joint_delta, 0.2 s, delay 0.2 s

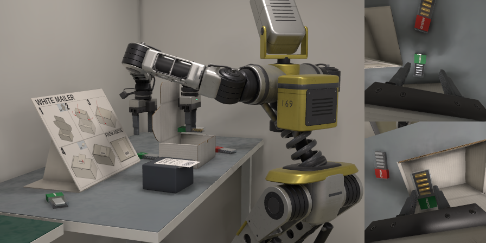R joints 90 -12 -83 75 -92 97 -130, 370 145 877, 0 -1 -100, -60 80 -1, 41. L joints 116 46 -125 89 -72 75 57, 494 278 862, 1 0 -100, 36 -93 0, 72. Torso joints 298. Base. Camera -1103 1137 1143, 83 -54 -14, -54 -84 -1

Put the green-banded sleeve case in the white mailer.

R499502500500500499498460 L485540512531469502575500 B500500500
